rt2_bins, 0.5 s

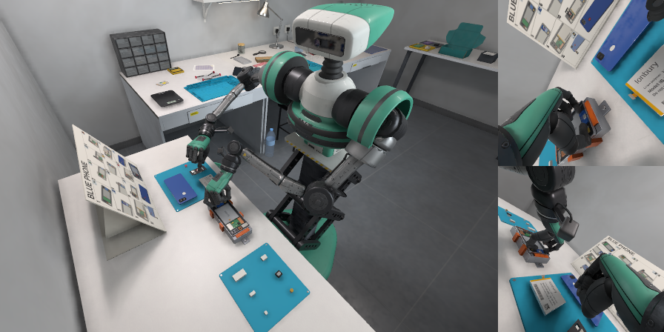R 442 -238 874, 43 37 -82, 63 52 57, 0, tips 21 44 80, 18 48 125, 6 44 74, -10 40 66, -22 39 60. L 457 -53 830, 4 36 -93, -100 2 -3, 12, tips 18 -27 107, 18 -65 109, 7 -45 64, -10 -42 58, -22 -41 53. Base. Camera 719 471 1527, -45 -60 -66, -81 59 2

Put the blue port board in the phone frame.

0 128 128 128 128 128 128 255 128 128 128 128 128 128 128 128 128 128 128 128 128 128 128 128 128 128 128 128 128 211 128 133 129 126 120 130 128 129 131 128 129 130 129 130 130 128 128 128
